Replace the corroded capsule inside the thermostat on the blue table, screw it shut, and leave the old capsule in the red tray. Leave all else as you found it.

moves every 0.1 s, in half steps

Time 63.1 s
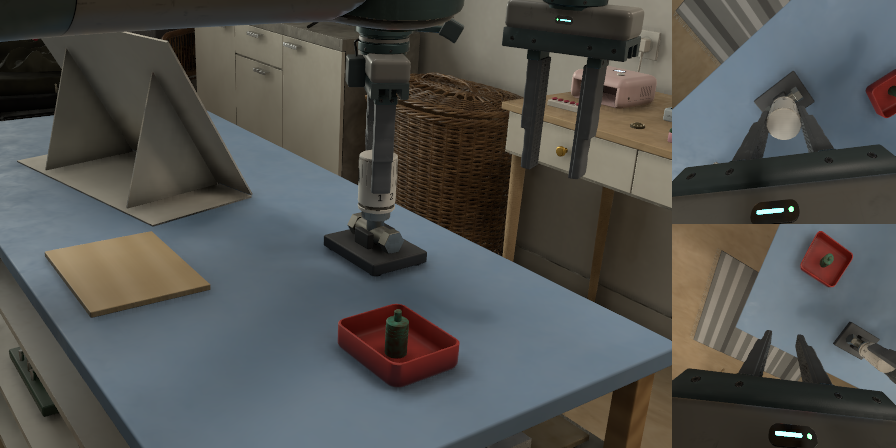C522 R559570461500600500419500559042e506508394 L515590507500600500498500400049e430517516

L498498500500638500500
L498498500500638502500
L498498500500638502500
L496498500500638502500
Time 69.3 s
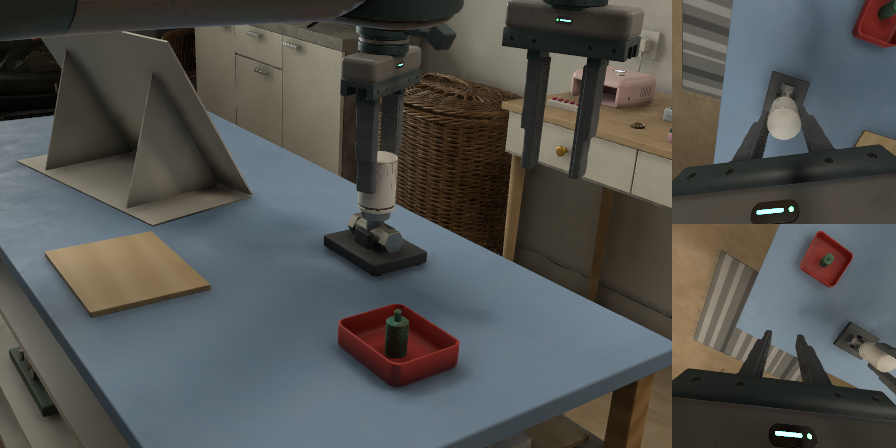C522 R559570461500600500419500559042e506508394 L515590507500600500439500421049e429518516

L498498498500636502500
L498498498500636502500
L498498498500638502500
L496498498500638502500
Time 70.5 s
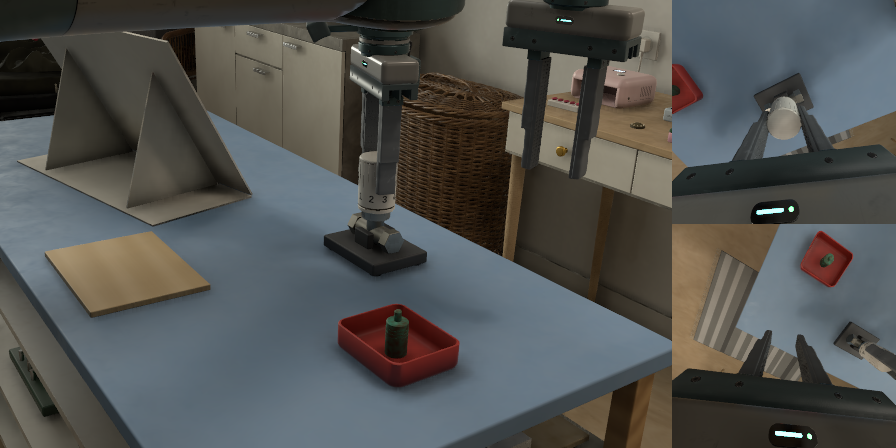C522 R559570461500600500419500559042e506508394 L515591507500600500473500596049e430517516

hold
hold
L496498500502500500515
hold
hold
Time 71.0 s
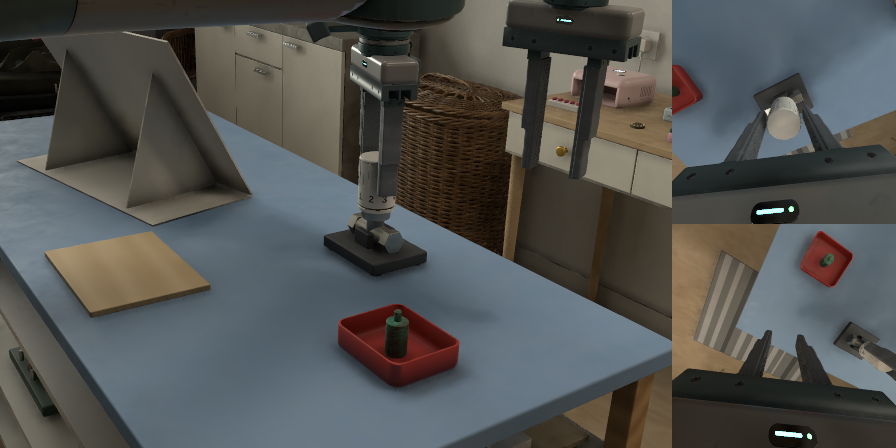C522 R559570461500600500419500559042e506508394 L515591507500600500473500596064e430517516

hold
L496498498500474500500
L496498498500430500500
L496498500500390500500
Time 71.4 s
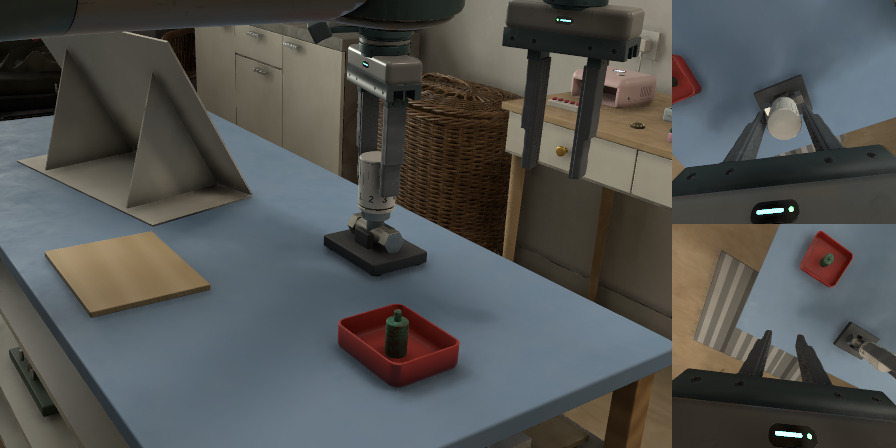C522 R559570461500600500419500559042e506508394 L515591507500600500458499591064e430517516

L496498500500368500500
L496498500500362500500
L496498498500362500500
L496498500500362498500
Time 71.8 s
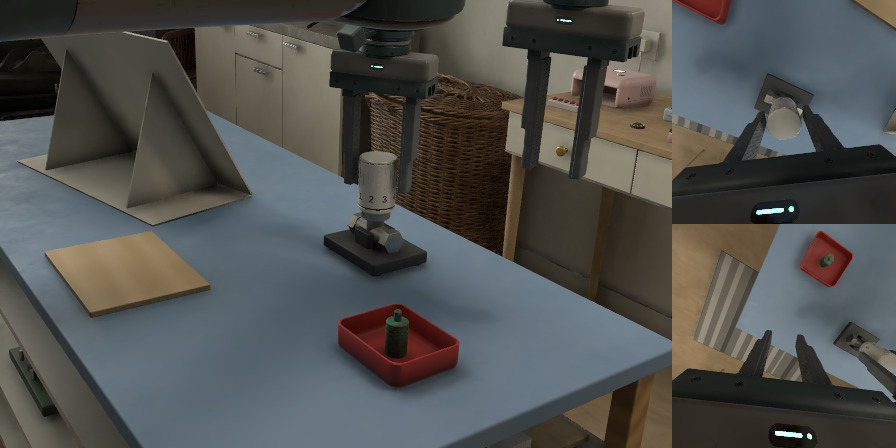C522 R559570461500600500419500559042e506508394 L515591507499600500405499531064e430517515

L498496500500362498500
L498496500500362498500
L496496500500362500500
L496498500500362500500
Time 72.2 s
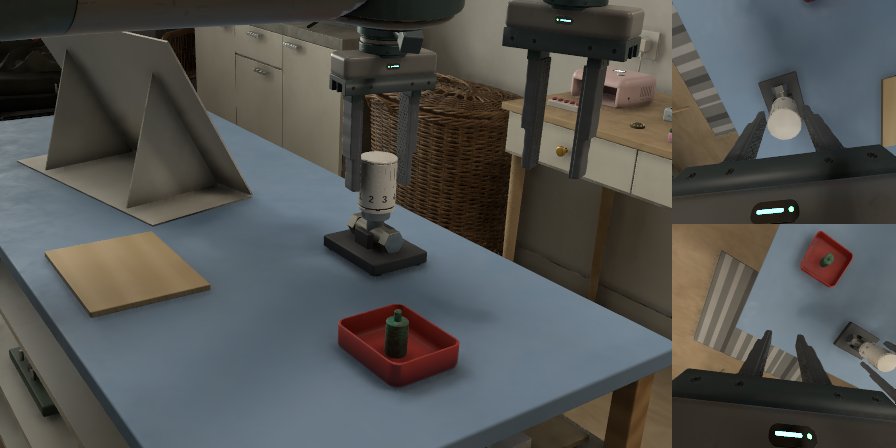C522 R559570461500600500419500559042e506508394 L515590507500600500414500449064e430517515

L496498500500362500500
L496498500500362500500
L496498498502362500500
L496498500502362500500
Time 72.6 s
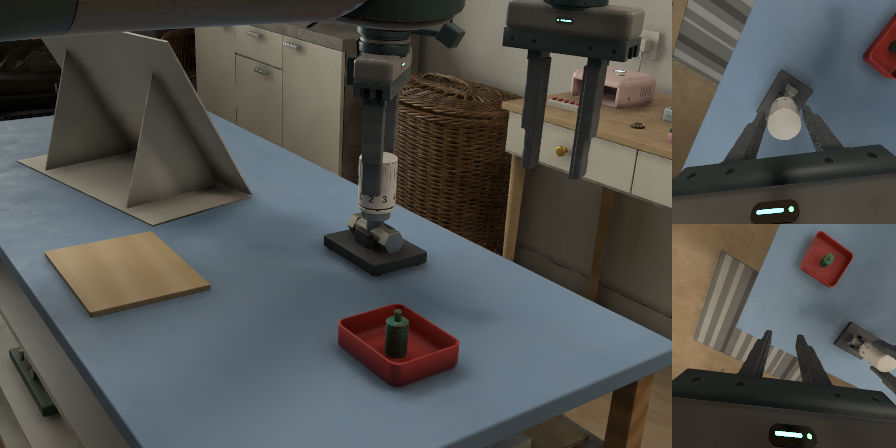C522 R559570461500600500419500559042e506508394 L515591507499600500483500402064e430518515

L496498500502362498500
L496498500500362498500
L496498500500362498500
L496496500500362500500
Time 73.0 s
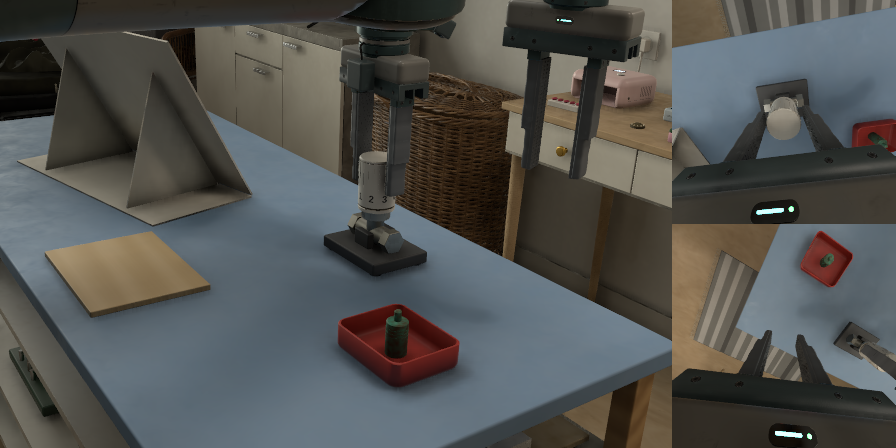C522 R559570461500600500419500559042e506508394 L515591507500600500563500422064e430518516

L496496500500362500500
L496496498500362500500
L496498500500362500500
L496498500500388500500
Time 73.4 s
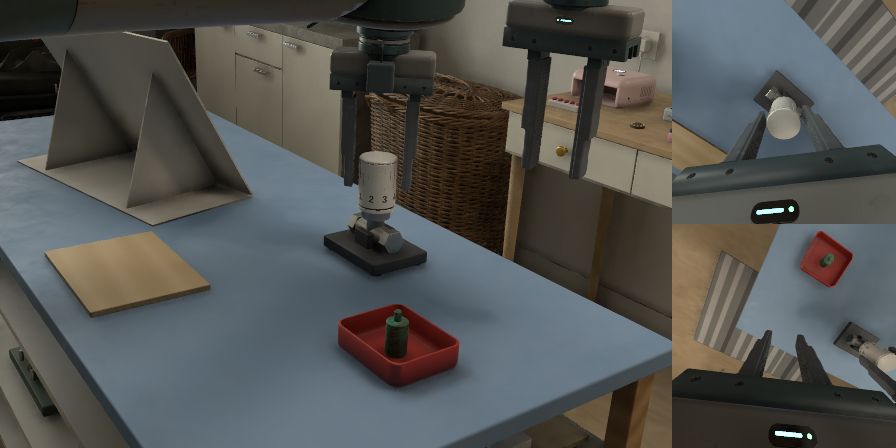C522 R559570461500600500419500559042e506508394 L515590507500600500600500496064e430518516

L496498500500432500500
hold
hold
hold
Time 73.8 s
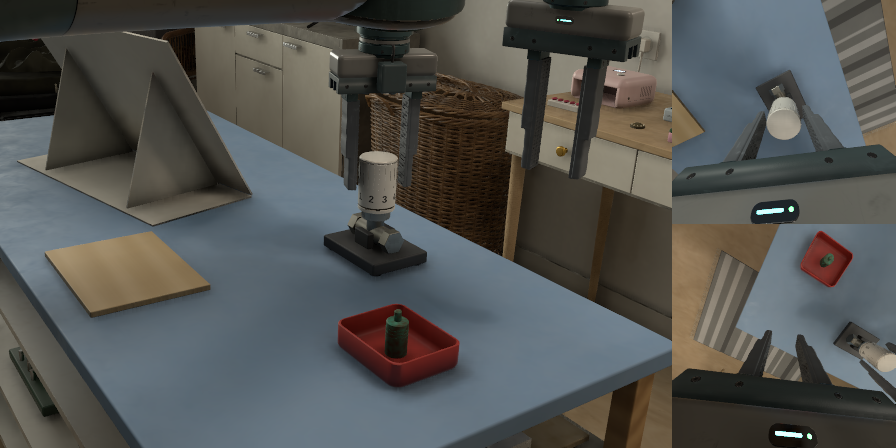C522 R559570461500600500419500559042e506508394 L515591507500600500597500526064e430518516

hold
L496498500500500500460
L496498500500500500460
L498498500500500500460
L498498500500500500490
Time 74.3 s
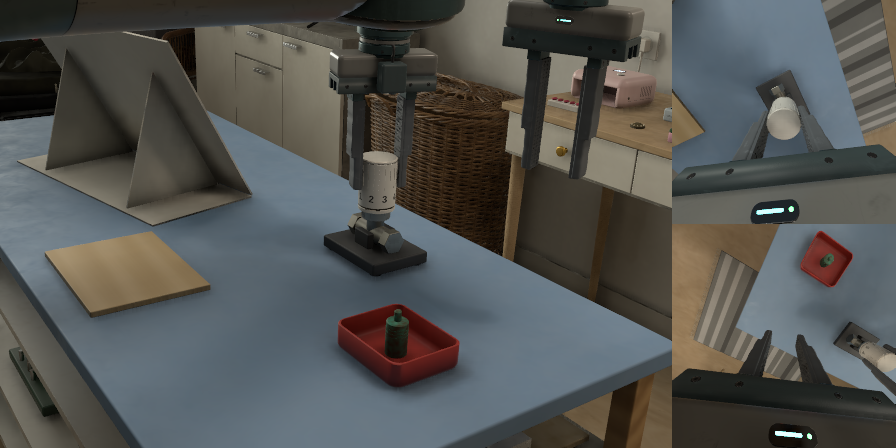C522 R559570461500600500419500559042e506508394 L515591507500600500597500526049e430518516

L496498500500526500490
L496498500500572500490
L496498500500612500500
L496498500500632500500
